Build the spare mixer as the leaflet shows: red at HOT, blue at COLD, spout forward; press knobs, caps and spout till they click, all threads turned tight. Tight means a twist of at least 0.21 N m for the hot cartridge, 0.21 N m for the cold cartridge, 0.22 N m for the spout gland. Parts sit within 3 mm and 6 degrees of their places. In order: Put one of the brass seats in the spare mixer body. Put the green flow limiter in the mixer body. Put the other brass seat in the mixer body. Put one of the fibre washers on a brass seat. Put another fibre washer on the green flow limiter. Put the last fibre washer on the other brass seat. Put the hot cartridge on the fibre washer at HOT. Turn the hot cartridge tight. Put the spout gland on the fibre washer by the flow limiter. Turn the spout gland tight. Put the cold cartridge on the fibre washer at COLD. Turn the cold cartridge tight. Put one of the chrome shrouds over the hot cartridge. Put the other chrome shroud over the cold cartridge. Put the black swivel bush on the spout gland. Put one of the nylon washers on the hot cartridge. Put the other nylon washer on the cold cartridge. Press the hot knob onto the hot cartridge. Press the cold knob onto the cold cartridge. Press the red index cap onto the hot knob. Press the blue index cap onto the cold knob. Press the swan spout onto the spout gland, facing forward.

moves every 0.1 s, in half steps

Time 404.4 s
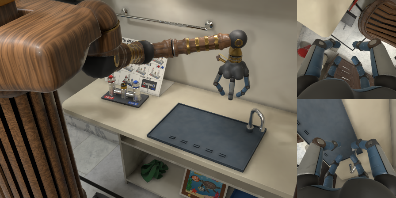C533 R589716586498600504596503472054t500461679i535500678m500535678r465500678e486653581 L367699617500600500578500437060t500540679i539500679m500460679r460500679e265638603

R587494445501524502500e586480476
R581494450502522499500e577482474
R566498457502518499500e562486475
R549500468502514499500e548490479
R532502479502508499500
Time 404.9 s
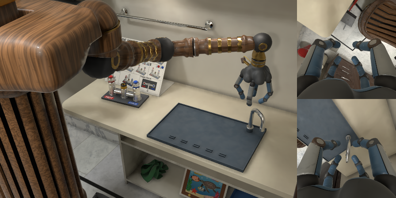C533 R609716574497600505589505454060t500460679i539500679m500540679r461500679e506649574 L368699617500600500578500437060t500540679i539500679m500460679r460500679e265638603

R517504489500506497500
R503506495
R499504498
R499502498500500500500
hold
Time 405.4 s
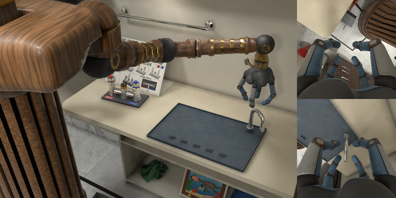C533 R611717572498600505588504452060t500460679i539500679m500540679r461500679e508649573 L367699617500600500578500437060t500540679i539500679m500460679r460500679e265638603

hold
R500498497
hold
R499506498
R498518501500502500500
R498534501
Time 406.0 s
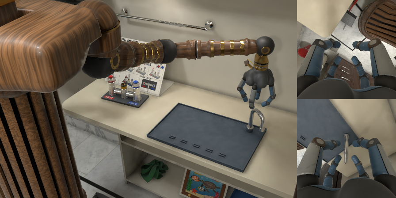C533 R611720573498600505587504451060t500460679i539500679m500540679r461500679e508650573 L367699617500600500578500437060t500540679i539500679m500460679r460500679e265638603

R498546501500502500500
R500552500
R498552501e501518492
R497548500
R497540500
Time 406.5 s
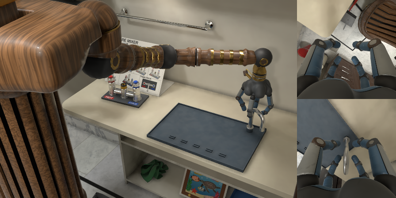C533 R611734574498600505587504451060t500460679i539500679m500540679r461500679e508655570 L368699617500600500578500437060t500540679i539500679m500460679r460500679e265638603

R499528498
R499518498
R500510500
R499506498
hold
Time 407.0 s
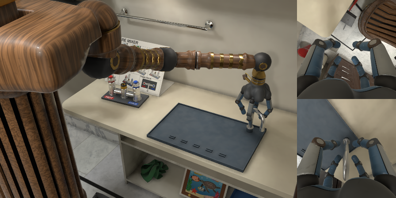C533 R610738574498600505587504451060t500460679i539500679m500540679r461500679e508658569 L368699617500600500578500437060t500540679i539500679m500460679r460500679e265638603

hold
hold
Rt500505500i495500500m500496500r506500500
hold
Rt500505500i494500500m500496500r506500500
Rt500505500i494500500m500496500r506500500
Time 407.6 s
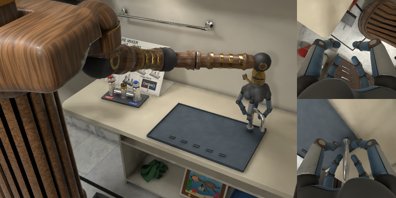C533 R610738574498600505587504451051t500466679i534500679m500536679r466500679e508658569 L368699617500600500578500437060t500540679i539500679m500460679r460500679e265638603

Rt500505500i494500500m500496500r506500500
Rt500505500i494500500m500496500r506500500
Rt500505500i494500500m500495500r506500500
Rt500505500i494500499m500495500r506500499
Rt500505500i494500499m500495500r506500499
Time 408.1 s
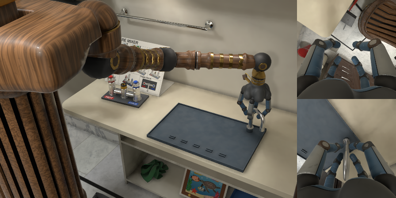C533 R610738574498600505587504451036t500474679i525500679m500529679r475500679e508658569 L368699617500600500578500437060t500540679i539500679m500460679r460500679e265638603

Rt500505500i494500500m500495500r506500500
Rt500505500m500495500r505500500
Rt500505500i495500500m500495500r505500500
Rt500505500i494500500m500495500r506500500
Rt500506500i494500500m500495500r505500500
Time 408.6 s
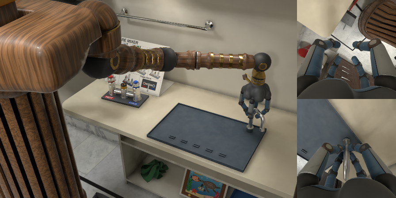C533 R610738574498600505587504451021t500482679i518500680m500522679r482500680e508658569 L368699617500600500578500437060t500540679i539500679m500460679r460500679e265638603

Rt500506500i499500500m500495500r501500500
Rt500500499m500495500r500500499
Rm500494500
Rt500508496i489499495m500493496r510499495
Rt500518491i477500487m500481488r524500487
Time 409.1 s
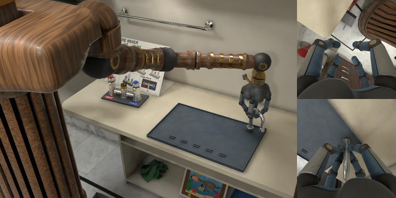C533 R610738574498600505587504451014t500484679i517500679m500518679r483500679e508658569 L368699617500600500578500437060t500540679i539500679m500460679r460500679e265638603

Rt500526485i466500477m500470478r534500477
R500498497t500526483i464499474m500466475r536499474
hold
Rt500525484
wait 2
R500488497500502500500
R499478498
R491468505500502500500
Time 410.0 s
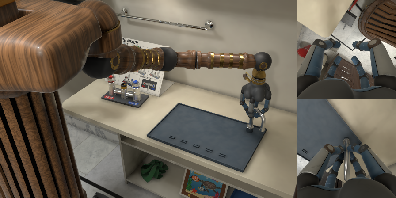C533 R611737574498600505586504450012t500486679i516501679m500518679r484501679e508657569 L368699617500600500578500437060t500540679i539500679m500460679r460500679e265638603

R476466512500504500500
R459468523499506498500
R442470534498508501500e448488532
R428468541498508501500e434488536
R417468547498510501500e422492535
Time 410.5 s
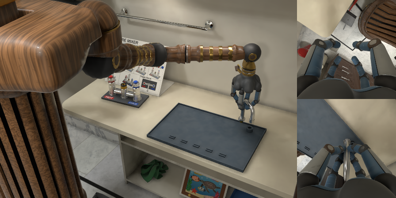C533 R598729581499600506583504445012t500486679i516501679m500517678r484501679e495655577 L368699617500600500578500437060t500540679i539500679m500460679r460500679e265638603

R411472549496512501500e417494531
R409472550496510501500e417492528
R409474550497510503500e421492523
R409476550497512503500e423492519
R412476551497512503500e423488516
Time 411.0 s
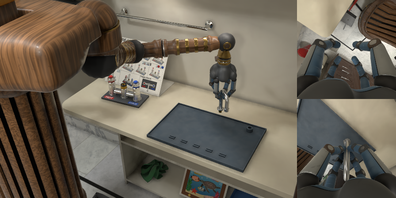C533 R574722595499600504577503436012t500486679i516501679m500517678r484501679e471653584 L367699617500600500578500437060t500540679i539500679m500460679r460500679e265638603

R412474551497510503500e426486514
R412474551497510503500e426484511
R412476551497510503500i465498475m500466475e428484507
R412478551497510503500e430484503
R412478551497510503500e432482501
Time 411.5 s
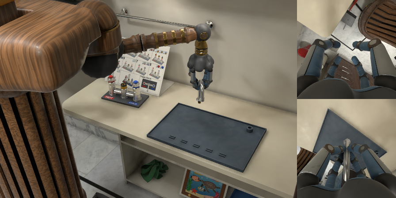C533 R549715610498600502570502429012t500486679i516501679m500517678r484501679e449650586 L367699617500600500578500437060t500540679i539500679m500460679r460500679e265638603

R411478552498510501500e433482500
R411476549498512501500e433482497
R411476549497512503500e439480495
R412476551497510503500e444480494
R412478551498510501500e445480493
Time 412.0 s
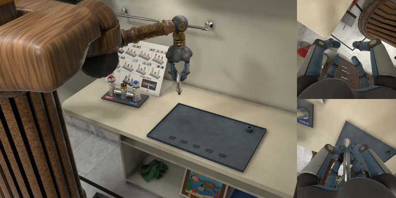C533 R524710624498600500562501422012t500486679i516501679m500517678r484501679e429645585 L367699617500600500578500437060t500540679i539500679m500460679r460500679e265638603

R412478551498510501500e447478492
R411476549497510500500e451478491
R411478549497510500500m500465474r535498475e457480491
R412480551498510501500e458480490
R412480551498510501500e465478492
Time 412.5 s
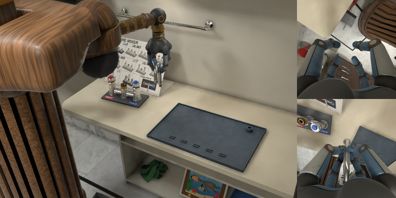C533 R500705639498600499554500416012t500486679i516501679m500517678r484501679e414639582 L367699617500600500578500437060t500540679i539500679m500460679r460500679e265638603

R411480549497512503500e467478491
R411482549497512503500e474480493
R412482551498510501500e477480493
R411482552498510501500e481478495
R409486550498510501500e483480495
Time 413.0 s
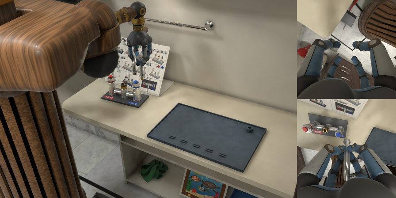C533 R475700654497600496544498410012t500486679i516501679m500517678r484501679e406634579 L367699617500600500578500437060t500540679i539500679m500460679r460500679e265638603

R409488550498510501500e486480496
R412494551500510500500e496486501
R415506548500510500500e501494502
R432528537500510503500e508500504
R452546523500508503500
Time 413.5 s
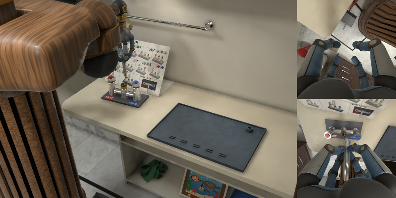C533 R451702667497600495535496407012t500486679i516501679m500517678r484501679e403631579 L367699617500600500578500437060t500540679i539500679m500460679r460500679e265638604

R478550510501506502500
R494544502501506502500
R502530496
R503516495500502500500
R502506496
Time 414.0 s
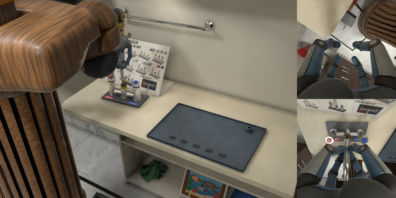C533 R448713669497600495531496405012t500486679i516501679m500517678r484501679e405636578 L367699617500600500578500437060t500540679i539500679m500460679r460500679e265638604

hold
hold
hold
hold
R502502496501500502500
R502506496503498500500m500465473r535497475
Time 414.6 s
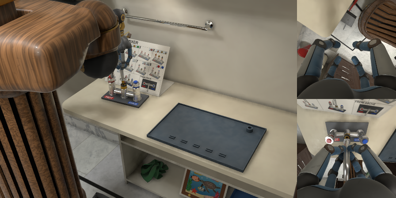C533 R448714669497600495531496405012t500486679i516501679m500517678r484501679e405636578 L367699617500600500578500437060t500540679i539500679m500460679r460500679e265638604

R502508496504498499500
R500506497504498499500
R499504496
R501502494502498499500
R502504496
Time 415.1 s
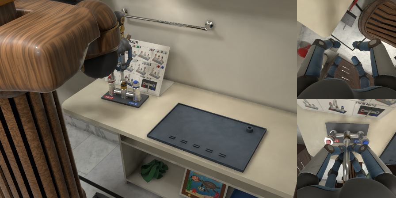C533 R448716669498600498533499406012t500486679i516501679m500517678r484500679e403638577 L367699617500600500578500437060t500540679i539500679m500460679r460500679e265638604

R502506496
R502506496t500524484i466497476
R502506496
hold
R500500497
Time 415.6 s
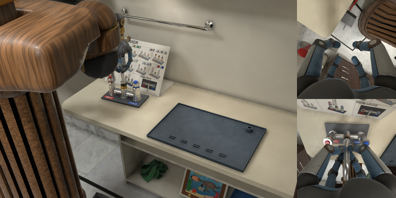C533 R448718669498600498533499406012t500485679i516500679m500517678r484500679e403640576 L367699617500600500578500437060t500540679i539500679m500460679r460500679e265638604

hold
hold
hold
R502502499
R500506497
R502506496
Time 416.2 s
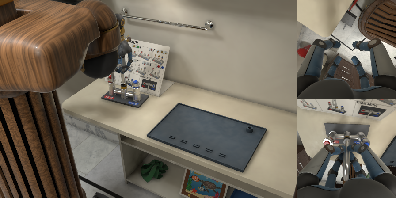C533 R448720669498600498533499406012t500485679i516500679m500517678r484500679e403640576 L367699617500600500578500437060t500540679i539500679m500460679r460500679e265638604

R500504497
hold
hold
hold
R502504496e508496504
R502510496
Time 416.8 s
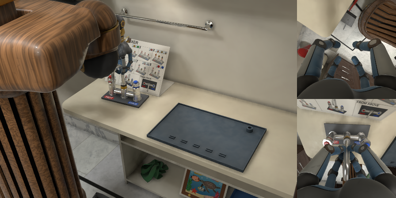C533 R448721669498600499533499406012t500485679i516500679m500517678r484500679e404641576 L367699617500600500578500437060t500540679i539500679m500460679r460500679e265638604

R500514497
R500520497
R502522496
Rt500525483i464499474m500467476r536500474
R502514496
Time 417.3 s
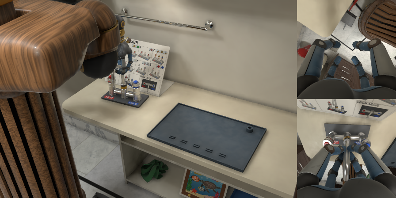C533 R448721669498600499533499406012t500486678i516501679m500517678r484501679e404641577 L367699617500600500578500437060t500540679i539500679m500460679r460500679e265638604

R502504496
R502498496
R502490496
R502488496
R502488496
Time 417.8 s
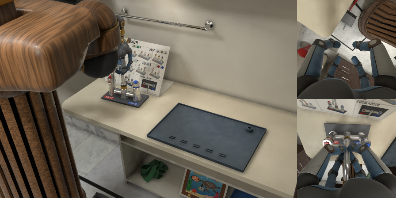C533 R448721669498600498533499406012t500486678i516501679m500518678r484501679e404641576 L367699617500600500578500437060t500540679i539500679m500460679r460500679e265638604

hold
hold
hold
R503494497t500513493i481499489m500482490r520499489
R503498497t500499500i499500500m500499500r501500500
Ri501500500m500501500r499500500
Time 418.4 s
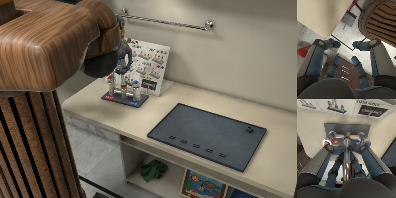C533 R448721669498600498533499406016t500484679i517501680m499519679r482501680e404641576 L367699617500600500578500437060t500540679i539500679m500460679r460500679e265638604

R503496497t500499499i501500499m500501499r499500499
R500484497t500499499i502500499m500501499r499500499
R500464497t500498500i503500500m500502499r499500499
R500440497502500499500t500491500i508499500m501508499r493499498e494470505
R502424496t500486500i513499500m501515499r486499498e492462506
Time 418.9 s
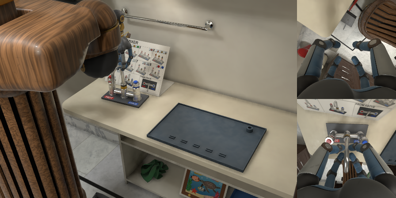C533 R448712669499600499533500406029t500478678i522501678m500526679r475500679e402637576 L367699617500600500578500437060t500540679i539500679m500460679r460500679e265638604

R505412491t500483500i517499500m500521499r481499498e492456506
R515414483t500483501i517499501m500520500r481500500
R539440463500500500500t500489500m500509501r489500501
R564470443500500497500m500500501r497500501
R570490438i503500500
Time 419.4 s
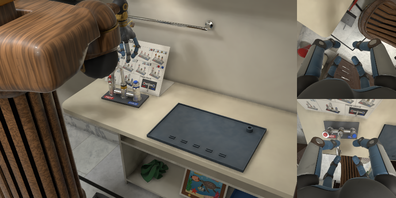C533 R458696660500600501533501406065t500459678i541500679m500544679r457500679e398630576 L367699617500600500578500437060t500540679i539500679m500460679r460500679e265638604

R564496443e502506499
R550500454
R536500465
R524500475499500498500
R516498485
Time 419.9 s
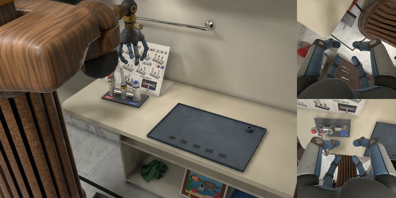C533 R469696651500600500533500406064t500459678i542500679m500542679r458500679e397632575 L367699617500600500578500437060t500540679i539500679m500460679r460500679e265638604

R508500491
hold
R502498496
hold
hold
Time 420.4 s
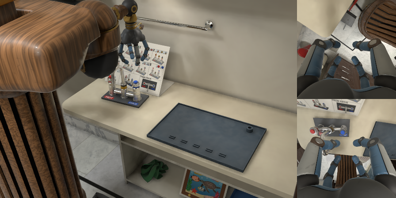C533 R469696651500600500533500406064t500459678i542500679m500542679r458500679e398632575 L367699617500600500578500437060t500540679i539500679m500460679r460500679e265638604

hold
hold
hold
hold
hold
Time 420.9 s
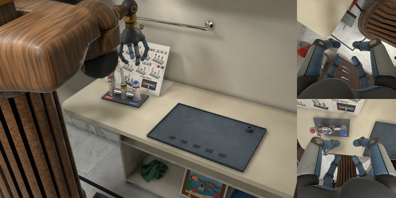C533 R469696651500600500533500406064t500459678i542500679m500542679r458500679e398632575 L367699617500600500578500437060t500540679i539500679m500460679r460500679e265638604

done
